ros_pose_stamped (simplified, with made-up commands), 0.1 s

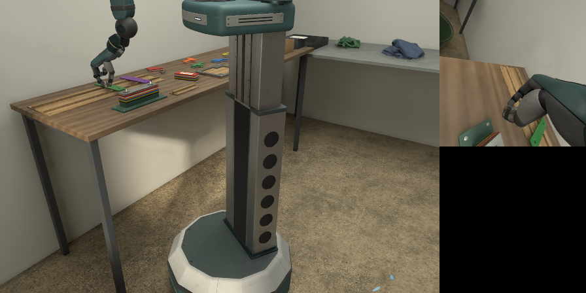R 395 -279 963, -6 -13 -99, 87 -50 1, 4, tips 15 33 124, 16 59 125, 7 45 64. Base. Camera 522 1060 1325, -37 -81 -45, -91 41 -1
pose: {position: {x: 0.3950, y: -0.2791, z: 0.9630}, orientation: {x: 0.864, y: 0.499, z: -0.060, w: 0.041}}
gripper: {position: 0.0039}
thumb: {thumb_x: 0.0154, thumb_y: 0.0332, thumb_z: 0.1237}
index: {index_x: 0.0156, index_y: 0.0595, index_z: 0.1252}
middle: {middle_x: 0.0067, middle_y: 0.0447, middle_z: 0.0640}
base: {forward: 0.0000, left: 0.0000, turn_left: 0.000}

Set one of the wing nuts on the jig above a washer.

pose: {position: {x: 0.3430, y: -0.2840, z: 0.9600}, orientation: {x: 0.885, y: 0.460, z: -0.063, w: 0.042}}
gripper: {position: 0.0000}
thumb: {thumb_x: 0.0164, thumb_y: 0.0442, thumb_z: 0.1207}
index: {index_x: 0.0176, index_y: 0.0485, index_z: 0.1212}
middle: {middle_x: 0.0067, middle_y: 0.0447, middle_z: 0.0626}
base: {forward: -0.0001, left: 0.0000, turn_left: 0.000}
